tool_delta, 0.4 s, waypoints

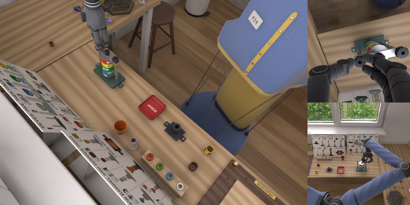R -156 703 702, 0 100 1, 50 0 -87, 16, tips 0 -20 176, 15 18 178, -15 19 178. Base. Camera 1621, 9 85 51, 99 -11 0

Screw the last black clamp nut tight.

R501500502500501588486t500508497i500494498m500494498 B500501500
